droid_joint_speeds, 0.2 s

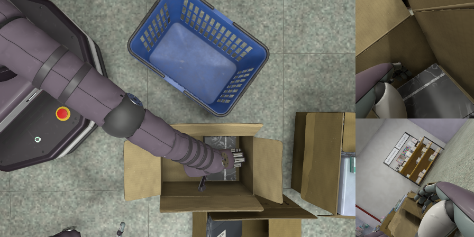R joints 27 92 8 69 -88 -71 100, 680 -51 292, -5 99 14, 100 5 4, 114, tips 15 -24 137, 21 109 141, 4 109 141, -13 110 136, -28 111 118. L joints 9 98 -34 34 146 -18 -103, 748 313 67, 5 -4 -100, -71 -70 -1, 114, tips 15 41 127, 21 -125 130, 4 -126 130, -12 -127 125, -29 -124 110. Torso joints 72. Camera 473 316 1076, 3 0 -100, 71 70 2

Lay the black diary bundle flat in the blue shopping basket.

[0.00, 0.00, 0.00, 0.00, 0.00, 0.00, 0.00, 0.00, 0.000, 0.000, 0.000, 0.000, 0.000, 0.000, 0.000, 0.000, 0.000, 0.000, 0.000, 0.000, 0.000, 0.000, 0.000, 0.21, 0.21, 0.23, -0.45, -0.18, -0.17, -0.09, 0.00, 0.000, 0.000, 0.000, 0.000, 0.000, 0.000, 0.000, 0.000, 0.000, 0.000, 0.000, 0.000, 0.000, 0.000, 0.000, -0.001]
